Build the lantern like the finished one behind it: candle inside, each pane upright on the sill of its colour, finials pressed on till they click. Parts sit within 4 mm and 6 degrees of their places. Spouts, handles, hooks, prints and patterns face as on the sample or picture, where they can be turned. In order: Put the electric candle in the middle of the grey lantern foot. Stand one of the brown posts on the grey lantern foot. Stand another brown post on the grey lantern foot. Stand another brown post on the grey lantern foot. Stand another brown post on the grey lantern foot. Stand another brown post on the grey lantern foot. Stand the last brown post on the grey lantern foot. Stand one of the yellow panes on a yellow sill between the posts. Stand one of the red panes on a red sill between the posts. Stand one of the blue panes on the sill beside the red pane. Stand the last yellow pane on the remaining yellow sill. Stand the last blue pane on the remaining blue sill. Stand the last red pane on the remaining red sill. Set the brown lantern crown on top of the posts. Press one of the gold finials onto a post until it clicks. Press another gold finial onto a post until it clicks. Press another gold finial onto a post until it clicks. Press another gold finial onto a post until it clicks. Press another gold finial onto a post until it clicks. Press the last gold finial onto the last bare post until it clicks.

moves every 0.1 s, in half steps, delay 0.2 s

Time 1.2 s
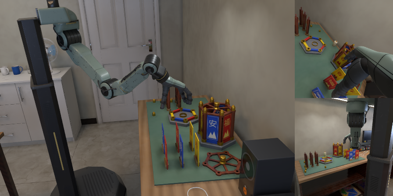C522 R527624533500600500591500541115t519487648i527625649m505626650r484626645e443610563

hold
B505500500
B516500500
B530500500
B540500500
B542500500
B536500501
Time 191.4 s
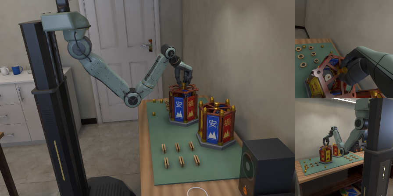C522 R547627612500600500583500556018t519538648i530574650m508576649r486551567e469633583

R500500500
hold
hold
R500498500
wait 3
R500504502
R500512504500502498500
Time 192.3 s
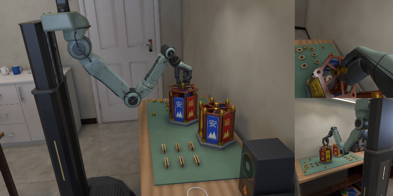C522 R547627613500600500582500557018t519538648i530574650m508576649r486551567e469633583

R500522504
R500528502
R500528502
R498524500
R500514500
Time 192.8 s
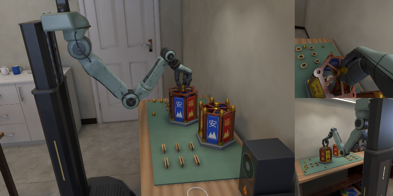C522 R547633614500600500583500556018t519538648i530574650m508576649r486551567e465636583

R500508500
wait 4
Rt500511497i499495498m500494498
Rt500499500i500499500m500499500
Ri500501500m500501500
Ri500501500
R500500500t500500499i500501500m500501500
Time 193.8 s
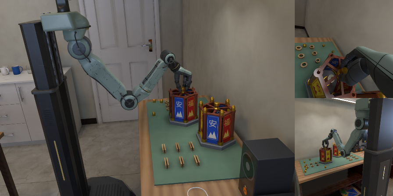C522 R547635614501600500583499556022t519535648i531575650m508578650r486551567e463637583

Ri500501500m500501500
Rt500495500i500506500m500505500r500500501
Rt500490501i500511500m500510500r500498506
Ri500509500m500508500r500499506
Rt500495500m500503500r500499506
Rt500502500i500499500m501499500r500499508
R500492498t501504500i500501500m501500500
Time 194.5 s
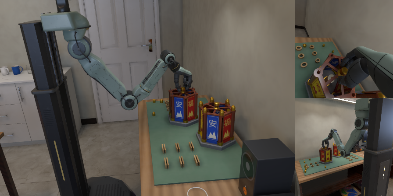C522 R547635614501600500583499556041t519526649i531585650m508587650r486550573e463637583

R500480498t501513498i500496499m500496499r500499503
R500460500t500501500i500499500m500498500r500500501
R500442504t500505499i500497500m500497499
R507440522t501514497i499493499m500493498r500500497
R514452543502500500500t500497501i500500501m500499501r500500501
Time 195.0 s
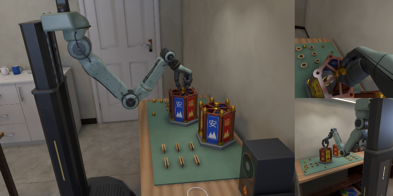C522 R548628614501600500583499556031t520533648i531583649m508584649r486549579e468633584

R521476567m500501501r500500501
R526500585500500498500i501503501
R527524592
R527544588502500498500t500498500
R526560581
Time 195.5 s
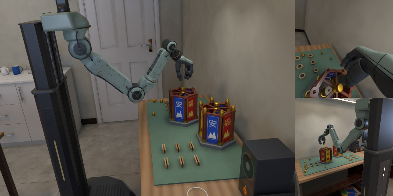C522 R553621630501600501583499556033t519531649i531583650m508583650r486549580e473627594

R522568575502500496500
R522572573
R522572571
R522572573
R522572575502500496500
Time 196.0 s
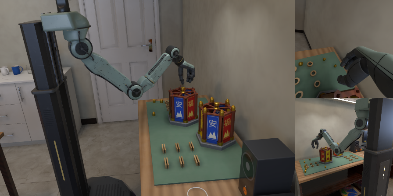C522 R559638652502600501583498556034t519530649i531582650m508583650r486549580e470628602

R522570573
R522570571502500496500
R522572571
R522572571502500496500
R521564563
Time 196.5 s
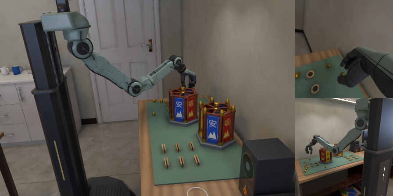C522 R566658672502600502583497556034t519530649i531582650m508583650r486549580e470624610

R517554553
R512538539
R507524522
R503512510
R502504504502500498500
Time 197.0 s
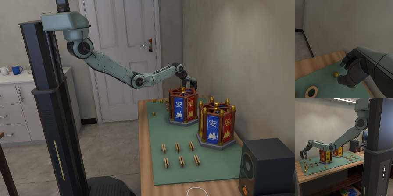C522 R570672687503600502583496556034t519530649i531582650m508583650r486549580e474616618

R500500500
hold
hold
hold
hold
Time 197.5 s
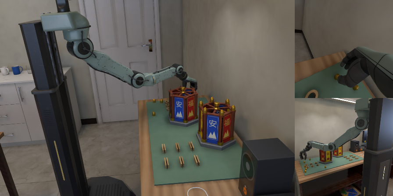C522 R570673688504600503583495556034t519530649i531582650m508583650r486549580e474616618

R502508498
R504518494
R502532494
R502542498500500498500t500502500i500498500m500499500
R500542498t500506500i500494500m500495500
R500530500t500509500i500491500m500492500
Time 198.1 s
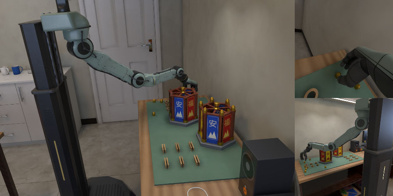C522 R571679687505600503583495556033t519530649i531582650m508583650r486549580e474615617

R500518500t500511500i500494500m500490500
R500510500t500504500i500494500m500495500
Rt500504500i500495500m500495500
Rt501508497i499495498m500496498r500500499
Rt502519493i498492496m499492496r500500496
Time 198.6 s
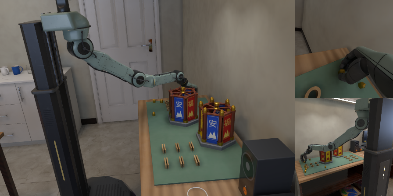C522 R571684687505600503583494556015t520539649i531572651m508574650r486549580e475615618

Rt503526490i498489495m499489494
Rt502521493i498491497m499491496r500500496
Ri498490497m500490496r500500497
Rr500500497
Rr500501497
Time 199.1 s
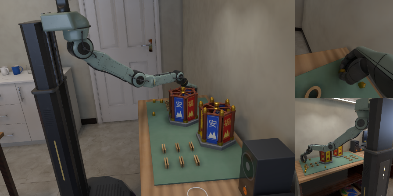C522 R571684687505600503583494556012t520541648i531572649m508573649r486549575e475615618

R500498500
R500490500t501520493r500501497
R500476500
R498454496500502500500r500501497
R498434492
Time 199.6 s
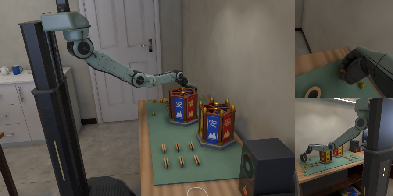C522 R571682687505600503583494556012t520541648i531571649m508573649r486550570e474615618

R499416482500502500500t502522492i498489497r500501498
R498406468500504502500t502525491i498488496m499488495
R497408452500506502500t502528489i498486495m499486494r500501499
R497414440500508500500t503529488
R496424428500508502500
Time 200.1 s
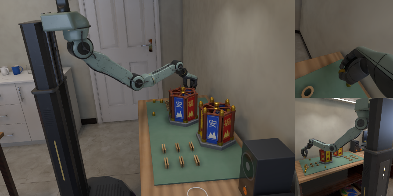C522 R570660680505600503584494553011t520542648i531571650m508573649r486551568e472620614

R494430420498510502500t503529488m499485493
R494438414498510502500
R494440414500510502500
R495440412500512502500
R495444410498512502500
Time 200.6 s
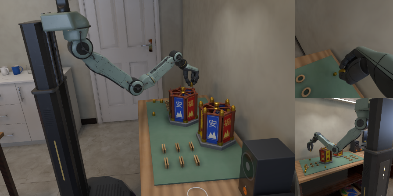C522 R569641658506600503589493545010t519542648i531570649m507573649r486552568e472625605

R495452406498512502500
R493464404498512502500
R495478412500510500500
R496488428500508500500
R497494450498506502500
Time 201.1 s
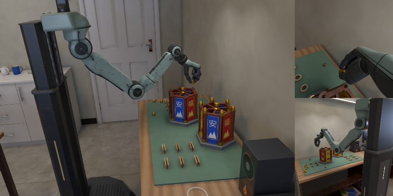C522 R567629634507600503593493536010t519542648i531570649m507573649r486552568e473627596

R500498470498504502500t502525490i497488495m500487494
R501500486t502522492i497489496m500488495
Rt501519493i498491497m501490496
Ri498491497
hold
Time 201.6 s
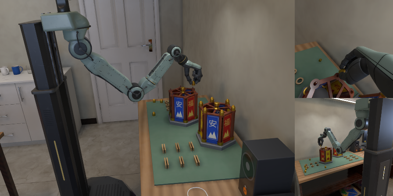C522 R566629626506600502594494533011t519542648i531571650m507573649r486552568e473628592

hold
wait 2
R496508498500500502500
R492516494
R494524496
R498528498
